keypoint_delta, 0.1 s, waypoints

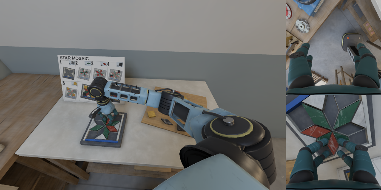R -183 531 365, 0 100 0, -88 0 48, 22, tips 19 -20 131, 19 18 131, -19 18 130, -19 -18 131. L -530 284 -133, 0 100 0, 77 0 64, 112, tips 19 66 131, 19 -66 131, -19 -66 131, -19 66 131. Base. Head -40 44. Camera 1442, 0 70 72, 100 0 0

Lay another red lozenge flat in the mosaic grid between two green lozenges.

R510485505511500494489500506t499495500i500507501m500507501r500493501 L501500500499499501499499501 B500500500
